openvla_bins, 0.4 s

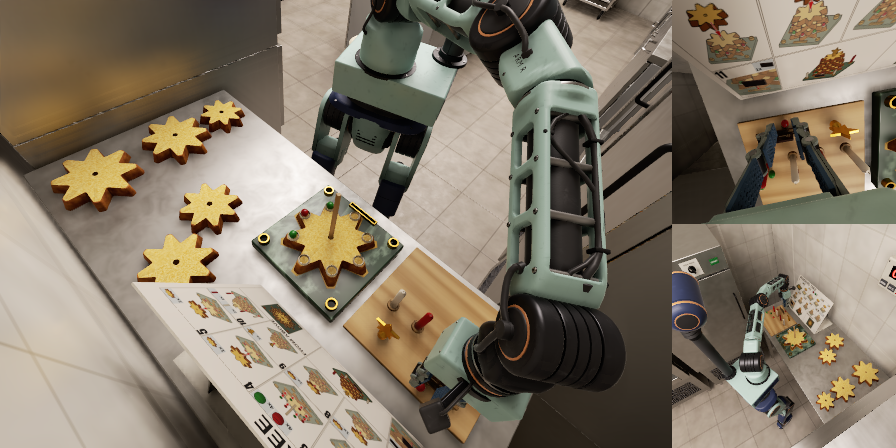R 146 251 488, -11 56 82, -77 -57 28, 28. Base. Camera 608, 11 -55 -82

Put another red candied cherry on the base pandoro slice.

130 133 140 128 128 128 51 128 128 128
